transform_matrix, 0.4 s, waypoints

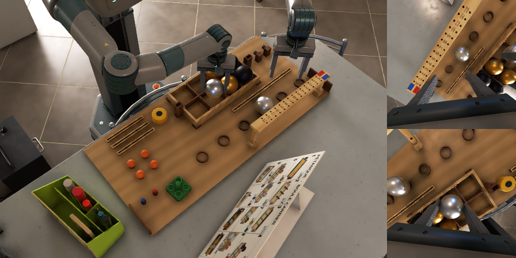R 558 55 1002, 0 0 -100, -71 -70 0, 72. L 719 254 1071, 0 0 -100, -72 -69 0, 90. Base. Camera 1197 -598 2181, -40 34 -85, 65 76 0
right matrix: 0.700 -0.714 -0.003 0.558 -0.714 -0.700 -0.002 0.055 -0.001 0.003 -1.000 1.002; gripper: 0.072
left matrix: 0.692 -0.722 0.000 0.719 -0.722 -0.692 0.003 0.254 -0.002 -0.002 -1.000 1.071; gripper: 0.090
base: 0.000 0.000 0.000

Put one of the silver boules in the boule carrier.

right matrix: 0.701 -0.714 -0.004 0.558 -0.714 -0.701 -0.002 0.055 -0.001 0.004 -1.000 0.984; gripper: 0.062
left matrix: 0.697 -0.717 0.001 0.719 -0.717 -0.697 0.003 0.253 -0.001 -0.003 -1.000 1.072
base: 0.000 -0.001 0.001
